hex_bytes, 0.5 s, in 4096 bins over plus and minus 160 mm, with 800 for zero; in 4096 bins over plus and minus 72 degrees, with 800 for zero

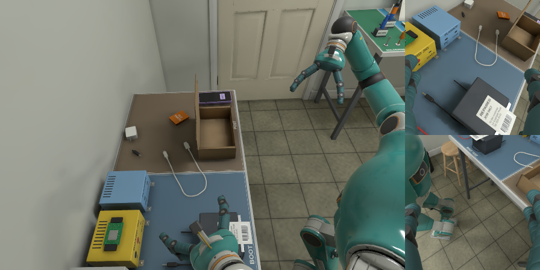R 345 532 623, -43 55 -71, -85 1 52, 126, tips 0 -75 146, 12 74 147, -12 74 147. L -41 535 210, -37 56 74, 83 -16 54, 126, tips 0 75 145, 12 -74 147, -12 -74 147. Base. Camera 763, -3 76 65, 100 5 0

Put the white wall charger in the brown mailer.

800800800800800800000800800800800800800800800800800800800800800800000800800800800800800800800800C19424840
